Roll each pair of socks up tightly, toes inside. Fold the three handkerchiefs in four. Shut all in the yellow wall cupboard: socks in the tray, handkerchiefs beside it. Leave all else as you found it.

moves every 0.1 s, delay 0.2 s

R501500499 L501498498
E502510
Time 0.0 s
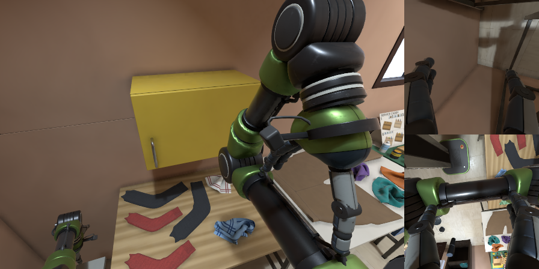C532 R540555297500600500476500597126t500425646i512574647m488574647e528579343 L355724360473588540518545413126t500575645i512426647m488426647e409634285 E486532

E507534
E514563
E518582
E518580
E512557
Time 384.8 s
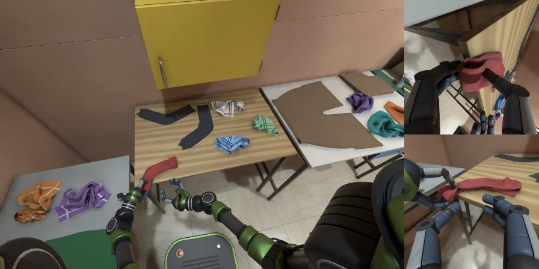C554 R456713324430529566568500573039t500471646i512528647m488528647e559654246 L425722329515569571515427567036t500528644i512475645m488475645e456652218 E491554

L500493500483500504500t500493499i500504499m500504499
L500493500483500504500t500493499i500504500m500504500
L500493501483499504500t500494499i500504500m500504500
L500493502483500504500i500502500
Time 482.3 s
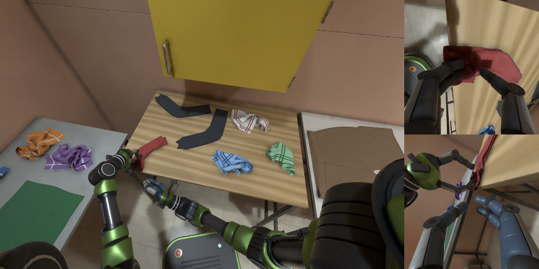C555 R437699320421514560539587530014t500484646i512515647m488516646e548659253 L418698347508594534523465591029t500523646i512477647m488477647e444659233 E491554

L497492492506497498500i500495501
L497492490506498499500i500497501m500498500
L497494486i500499500m500501499
L497496483501499500500i500504499m500504499
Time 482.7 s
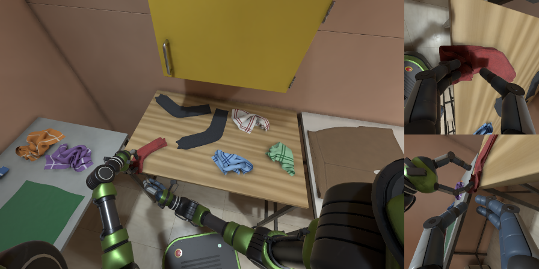C555 R437699320421514560539587530014t500484646i512515647m488516646e549659253 L417696345509592539520460589034t500523646i512471648m488473648e445659230 E491554

L497498481i500506499m500504499
L497499481499500500500i500506499
L496500480i500504499m500502499
L497499484499500500500
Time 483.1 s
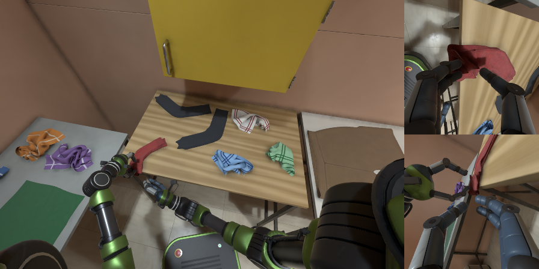C555 R437699320421514560539587530014t500484646i512515647m488516646e549659253 L416695340509591541519458589031t500523646i512474647m488476647e448659226 E491554

L499499489
hold
hold
hold
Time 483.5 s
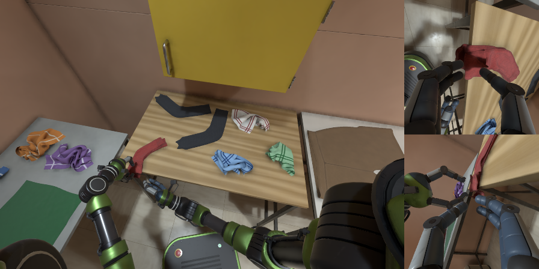C555 R437699320421514560539587530014t500484646i512515647m488516646e549659253 L415695335509591540519459589029t500523646i512477647m488478646e450658223 E491554

hold
hold
hold
L500503499498500501500
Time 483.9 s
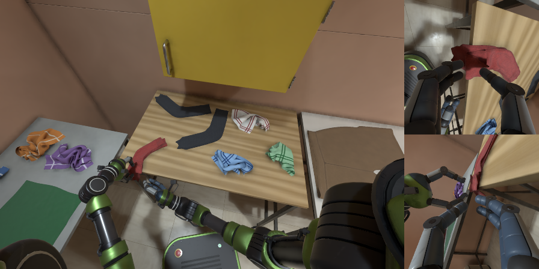C555 R437699320421514560539587530014t500484646i512515647m488516646e549659253 L415695335509591540519459589029t500523646i512477647m488478646e450658223 E491554

L500506499495500501500
L500509499493500502500
L500510499492500502500
L501510499493500502500
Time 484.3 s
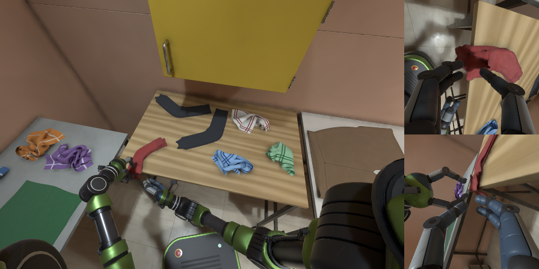C555 R437699320421514560539587530014t500484646i512515647m488516646e549659253 L415696335508593537519462591029t500523646i512477647m488478646e450658224 E491554

L501510499493500502500
L501510499493500501500
L500510499493500501500t500503500i500497500m500497500
L501507500495500501500
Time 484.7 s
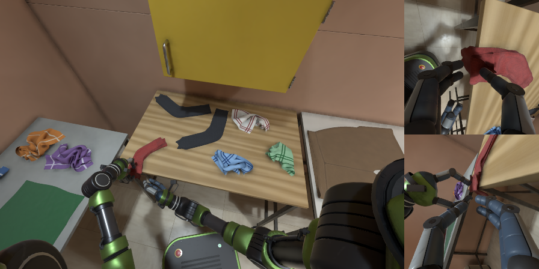C555 R437699320421514560539587530014t500484646i512515647m488516646e549659253 L415700335506596529520471593029t500523646i512477647m488478646e448659226 E491554

L501504501497500501500t500504500i500496500m500496500
L502502502t500504500i500497500m500497500
L501502502t500506500i500497500m500496500
L501502502t500507500i500497500
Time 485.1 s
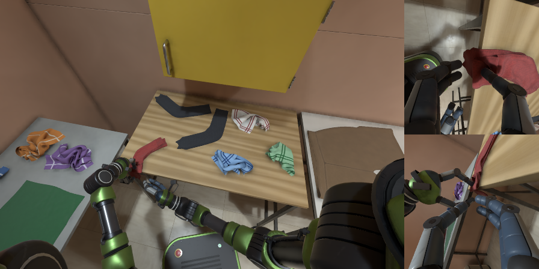C555 R437699320421514560539587530014t500484646i512515647m488516646e549659253 L415702335505597524521476595035t500526645i512474647m488474646e447659228 E491554

L501502502t500507500i500496500m500496500
L501502503t500507500m500497500
L501501503t500507500i500495500m500495500
L501501503t500506500
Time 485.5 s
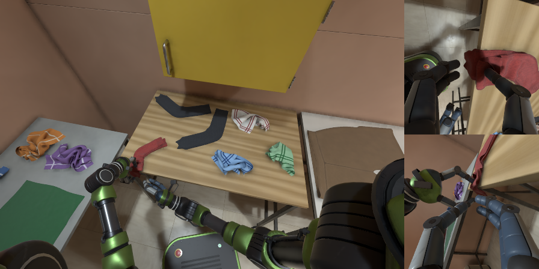C555 R437699320421514560539587530014t500484646i512515647m488516646e549659253 L415702336505597523520476595046t500533645i512470647m488470647e446659229 E491554

L501501502501500500500t500506500i500495500m500495500
L501503500505500499500t500504501i500497500m500497500
L501505498511501498500t500505501i500496500m500496500
L501507497515500497500
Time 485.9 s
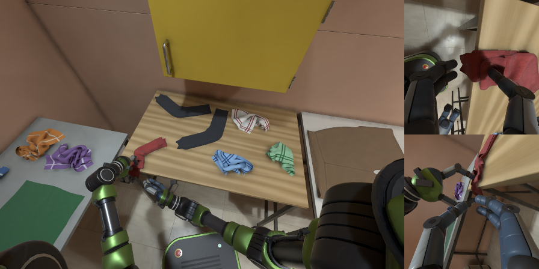C555 R437699320421514560539587530014t500484646i512515647m488516646e549659253 L415703337505597524520475595057t500540645i512466647m488466647e446659229 E491554

L500508497517500496500t500504500i500496500m500496500
L500508497518500496500t500502500
L500508497518500496500t500503500i500496500m500496500
L500508497518500496500
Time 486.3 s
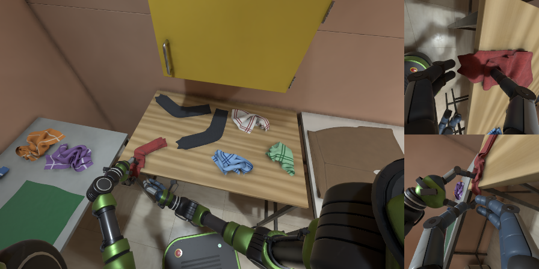C555 R437699320421514560539587530014t500484646i512515647m488516646e549659253 L415705337509592539520460589065t500544646i512462647m488462646e449658225 E491554

L500508497517499496500t500501500
L499505498513499498500t500499500
L500503498507499499500t500498500
Lt500497500
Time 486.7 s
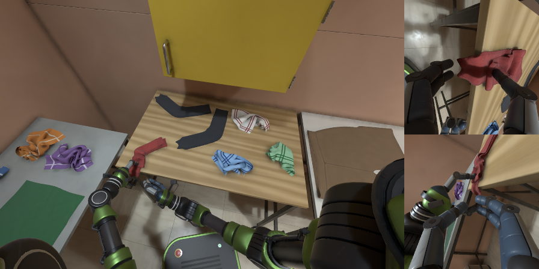C555 R437699320421514560539587530014t500484646i512515647m488516646e549659253 L415707337513582556517442580071t500547646i512459647m488459646e452658221 E491554

L500500499t500496500
hold
Lt500496500
Lt500496500
L500500500502500500500t500499500i500501500m500501500
L500501501506500499500t500495500i500504500m500504500
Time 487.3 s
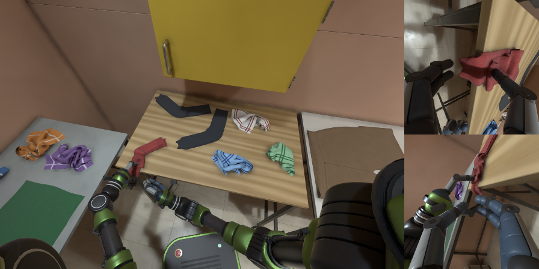C555 R437699320421514560539587530014t500484646i512515647m488516646e549659253 L415707336513579560517439577069t500545645i512459647m488459646e453657220 E491554

L500502503509500498500t500497500i500502500m500503500
L500502504511500497500t500495500i500504500m500504500
L500502504512500497500t500495500i500505500m500505500
L500502504513500497500t500495500
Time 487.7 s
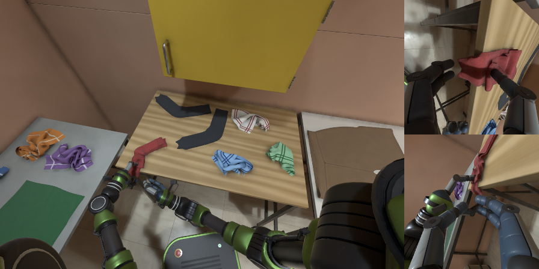C555 R437699320421514560539587530014t500484646i512515647m488516646e549659253 L415708337514576564516435574065t500543645i512461647m488461646e454657220 E491554

L500500504t500495500i500505500m500505500
L501497503499500501500t500495500i500504500
L501494503490500503500t500495500i500505500m500505500
L501492502484500504500t500495500i500504500
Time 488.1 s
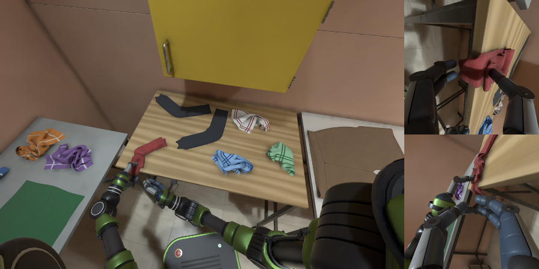C555 R437699320421514560539587530014t500484646i512515647m488516646e549659253 L415708339517566573514425565056t500539645i512466647m488466647e453658221 E491554

L500492501482500504500t500495500i500505500m500505500
L501492501481500504500t500495500i500504500m500504500
L500492502481500504500t500495500i500505500m500505500
L501492502481500504500t500495500i500504500m500504500
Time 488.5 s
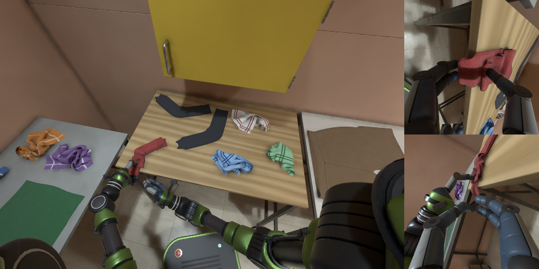C555 R437699320421514560539587530014t500484646i512515647m488516646e549659253 L415706340514576563516435574047t500535645i512471647m488471647e452658221 E491554

L500492502481500504500t500495500
L500493502481500504500t500495500
L500494502482499504500t500495500i500502500m500502500
L501495502482499504500t500495500m500502500
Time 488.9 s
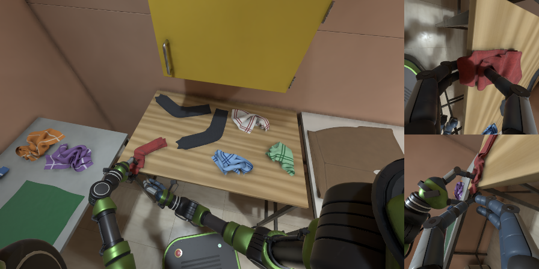C555 R437699320421514560539587530014t500484646i512515647m488516646e549659253 L415704340511588546519453586039t500531646i512475647m488475647e449658224 E491554

L501495502482500504500t500494500
L501496502482500504500t500497500i500502500
L501496502482500504500t500494498i500505499m500504499
L501497502481500504500t500497499i500502500m500501500
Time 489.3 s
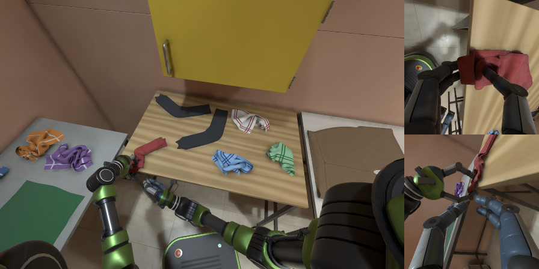C555 R437699320421514560539587530014t500484646i512515647m488516646e548659253 L415702340506596527520472594034t500528646i512477647m488477647e445659231 E491554

L501497502482500504500t500492498i500504499m500505499
L501498503485500503500t500499500i500499500m500500501
L501499503487500503500t500497500i500502500m500502500
L501499503489501502500t500498501
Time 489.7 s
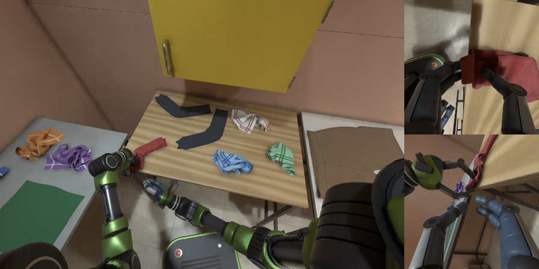C555 R437699320421514560539587530014t500484646i512515647m488516646e548659253 L415701341502600507521492597028t500525645i512480646m488480646e441659240 E491554

L502499503489501502500m500502500
L502499503490501502500t500497501
L502500503490500502500t500499500i500502500m500502500
L501500504490500502500m500502500
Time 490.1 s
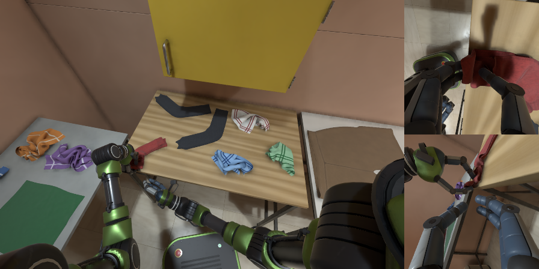C555 R437699320421514560539587530014t500484646i512515647m488516646e549659253 L415700342499600494521506598023t500521645i512482646m488481646e439658247 E491554

L501500503491500502500t500499500
Lt500494499i500504499m500505499
Lt500500501i500499500m500500501
Lt500498500i500504499m500504499
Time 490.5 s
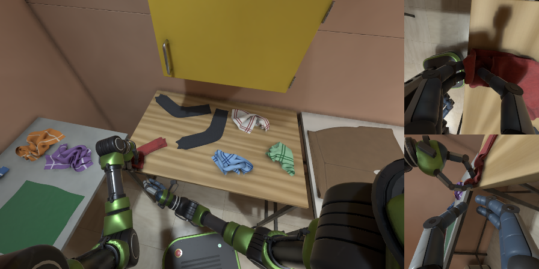C555 R437699320421514560539587530014t500484646i512515647m488516646e549659253 L416699343497599483521517596019t500519644i512483646m488483646e438657254 E491554

Lt500501501i500500501m500499500
Lt500499500i500502500m500503499
Lt500494498i500504498m500505498
Lt500501501i500499500m500499500
hold
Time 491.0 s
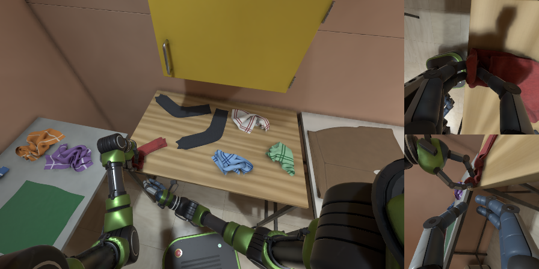C555 R437699320421514560539587530014t500484646i512515647m488516646e549659253 L416699343496598481521519596013t500516644i512486646m488486646e437657255 E491554

L501500499499500500500
L501499500494500501500t500504502m500498501
L501499502488500502500t500504502
L501499503484501503500t500504502
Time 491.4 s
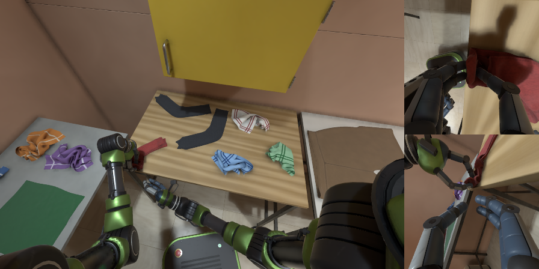C555 R437699320421514560539587530014t500484646i512515647m488516646e549659253 L416699343496598480521520596013t500514644i512485646m488485646e437657255 E491554

L501500503482500504500t500504502
L502500503482500504500t500505502
L502500502482500504500
L502500502482500504500t500506502
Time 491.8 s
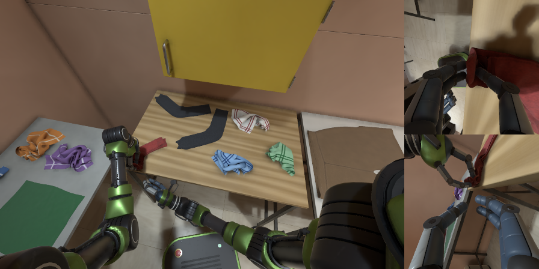C555 R437699320421514560539587530014t500484646i512515647m488516646e549659253 L416699344493593464520537591013t500515645i512485646m488484647e436654263 E491554

L501499501483500504500t500508502i500498500m500499500
L501499502t500508502
L502498503496501501500t500508501
L502498504501501499500t500508501m500499500
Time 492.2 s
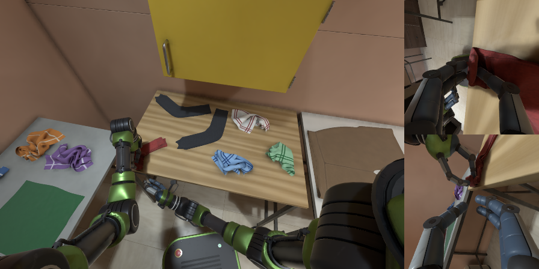C555 R437699320421514560539587530014t500484646i512515647m488516646e549659253 L416698345489584447518554582016t500516646i512484646m488484647e435650274 E491554

L502497504504500499500
L501497505504500499500
L501497505506500499500
L502497505510500498500
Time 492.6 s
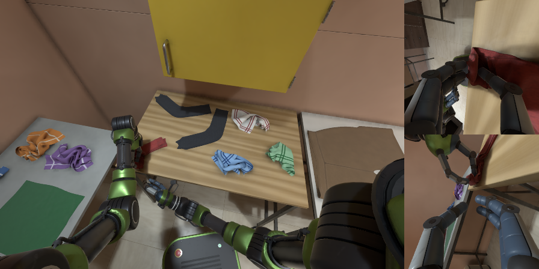C555 R437699320421514560539587530014t500484646i512515647m488516646e549659253 L416697346489584447518554582021t500521646i512483646m488483647e435649276 E491554

L502497504515500497500t500504501i500498500m500498500
L502497503519500496500
L501497502520500495500t500502500
L501497502521500495500t500500499
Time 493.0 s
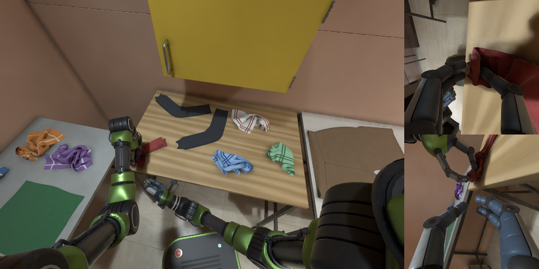C555 R437699320421514560539587530014t500484646i512515647m488516646e549659253 L417697348491590457519544588025t500524646i512482646m488482647e436650273 E491554

L501497503521500495500t500497499
L501498503521500496500t500496499
L501498503520500496500
L501499501519500496500
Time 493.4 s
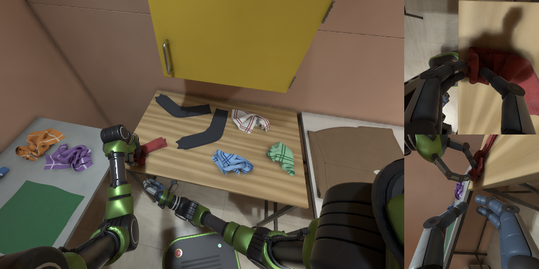C555 R437699320421514560539587530014t500484646i512515647m488516646e549659253 L417696350496598480521521596026t500523646i512481646m488481647e436654263 E491554

L501500500518500496500t500499500
L501501500518500496500t500499500
L501502500517500497500
L501502500517500497500
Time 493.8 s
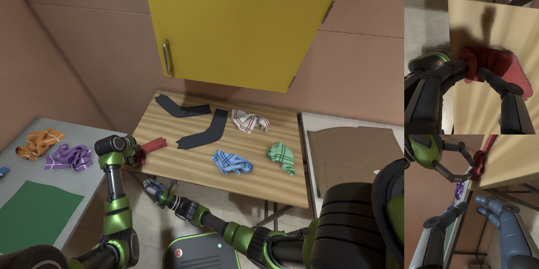C555 R437699320421514560539587530014t500484646i512515647m488516646e549659253 L418696351501600501522499598023t500521645i512481646m488481647e438657253 E491554

L501502499517500497500
L500503498516500497500
L500504497515499497500
L500505496513500497500
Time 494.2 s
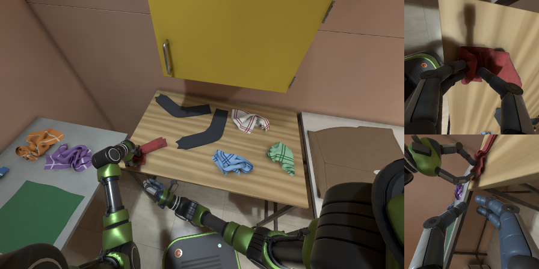C555 R437699320421514560539587530014t500484646i512515647m488516646e549659253 L418697352505598520521479595023t500520645i512481646m488481647e440659244 E491554

L500505496512500497500
L500504497508500498500
hold
Li500499501
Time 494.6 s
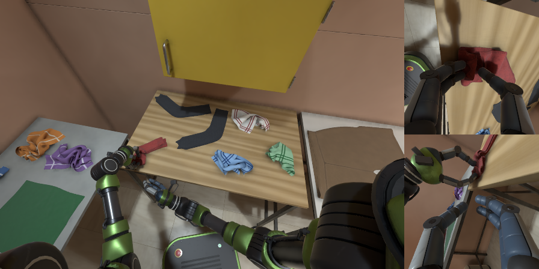C555 R437699320421514560539587530014t500484646i512515647m488516646e549659253 L418698351508593535520465591022t500520645i512481646m488481646e442659237 E491554

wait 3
Li500497502
L501502499
L501503499m500498501
Li500496501
L500503497
L500503495
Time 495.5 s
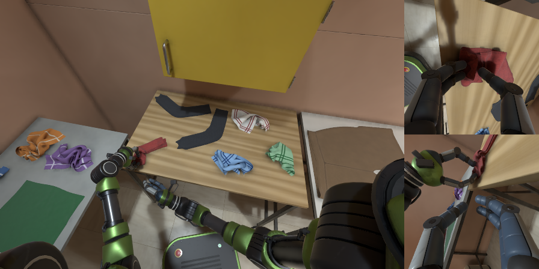C555 R437699320421514560539587530014t500484646i512515647m488516646e548659253 L417699351508593537520462590021t500520645i512483646m488482646e443659235 E491554

L500502494500501500500i500495502
L500502493m500497501
L500501493
L500501493
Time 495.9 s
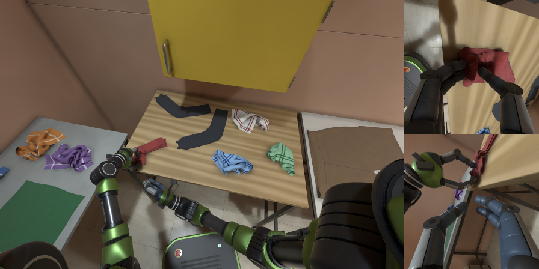C555 R437699320421514560539587530014t500484646i512515647m488516646e549659253 L417699350508593537520462590022t500520645i512480647m488482646e443659234 E491554

L500502493i500498500
L500502493m500501500
L500502493500501500500
L500502493
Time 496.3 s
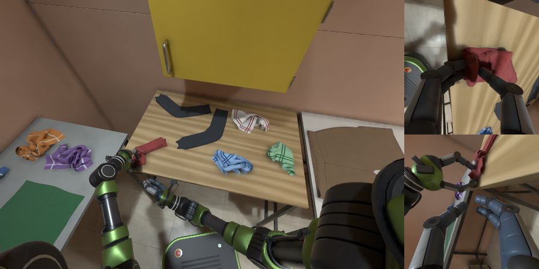C555 R437699320421514560539587530014t500484646i512515647m488516646e549659253 L417699348508593537520462590023t500520645i512481647m488480647e444659233 E491554

L500502493
L500502493m500499500
L500501493
L500502493i500495502
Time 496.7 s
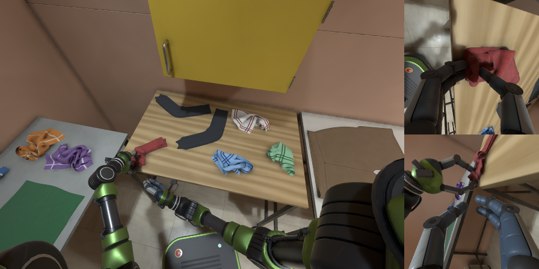C555 R437699320421514560539587530014t500484646i512515647m488516646e549659253 L417700346509592537521462590021t500520645i512482646m488482647e445659231 E491554

Li500494502m500498500
hold
Li500493502m500497500
hold
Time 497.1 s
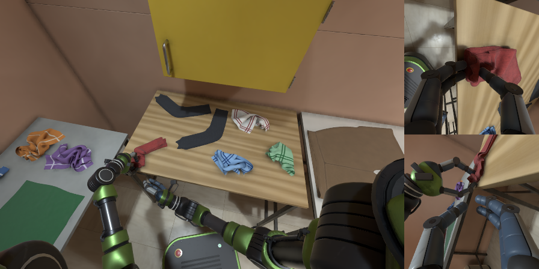C555 R437699320421514560539587530014t500484646i512515647m488516646e549659253 L416700344509592537521462590021t500520645i512483646m488482646e445659230 E491554

Li500492502m500497501
hold
L501501499497500501500i500491503
L501501501494500501500i500493503
L501500502491500502500t500497499i500499501m500500501
L500500503489500502500t500492498i500504499m500505499
L500500503488499502500t500488495i500508497m500509497
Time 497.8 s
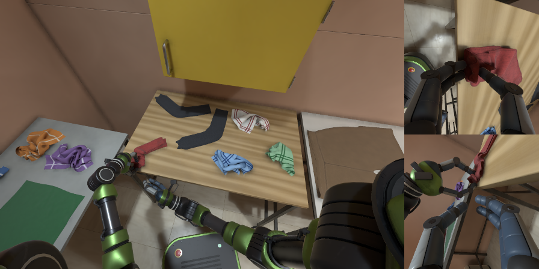C555 R437699320421514560539587530014t500484646i512515647m488516646e548659253 L416700344508593535521464591022t500520645i512482646m488481646e445659231 E491554

L500499504488499502500t500489496i500509497m500510497
L500497502494499501500
L500495500503499500500t500498500i500503500m500502500
L500495498511499498500t500501502i500500501m500499501
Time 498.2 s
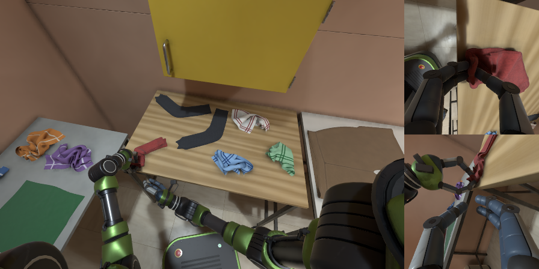C555 R437699320421514560539587530014t500484646i512515647m488516646e549659253 L416700345506597523521477595005t500510642i512488644m488488644e443659236 E491554

L500495497515500497500t500510505i500492503m500493503
L500496497517500497500t500515505i500489503m500491503
L500496498517500497500t500511503i500492502m500493502
L500496497517500496500t500504500m500496500
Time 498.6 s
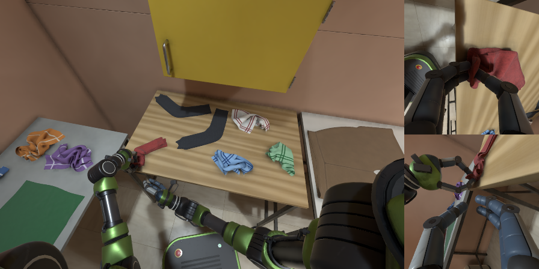C555 R437699320421514560539587530014t500484646i512515647m488516646e549659253 L416699345507595529520470593005t500511643i512489645m488488645e444659233 E491554

L500496497517500496500t500499499i500501500m500499500
L500496497517500496500t500501499i500498500m500497500
L500496497517500497500
L500497498514500497500
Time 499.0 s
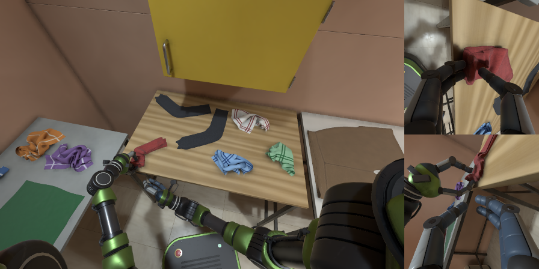C555 R437699320421514560539587530014t500484646i512515647m488516646e549659253 L416698345511588547519452586022t500520646i512481647m488482647e447659227 E491554

hold
hold
hold
hold
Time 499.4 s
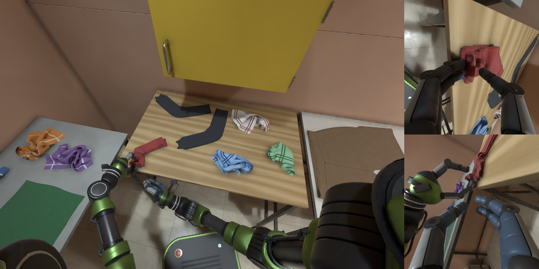C555 R437699320421514560539587530014t500484646i512515647m488516646e549659253 L416697345514578560517438577026t500522645i512480647m488479647e450658224 E491554

L500499498501500500500
L500497495504499500500
L499496490508499499500t500502500i500497499m500498499
L498495487511500498500
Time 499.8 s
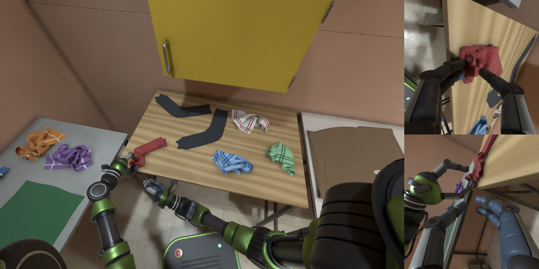C555 R437699320421514560539587530014t500484646i512515647m488516646e549659253 L416696345514578561517437576026t500522645i512479647m488479647e450658224 E491554

L497495485511500498500t500502500m500498500
L497496486i500499500
L498498486500500500500
L498499486495500501500
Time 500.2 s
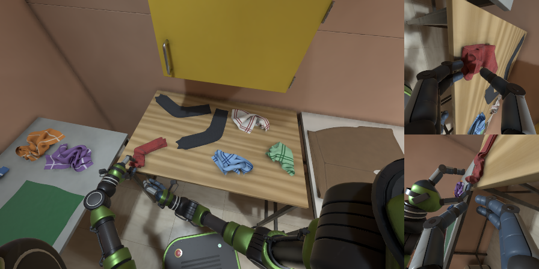C555 R437699320421514560539587530014t500484646i512515647m488516646e549659253 L415695341515570570515429568030t500524645i512477646m488477646e453658221 E491554

L498499485493500501500
L498499485492500501500
L498500486492500502500
L498502490492500502500
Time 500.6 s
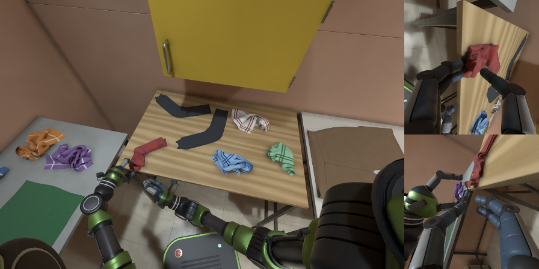C555 R437699320421514560539587530014t500484646i512515647m488516646e549659253 L414695337515573567516432571031t500524645i512477646m488477647e455657219 E491554

L499505494492500502500
L500507497491500502500
L500508498491500502500
L501509498491500502500
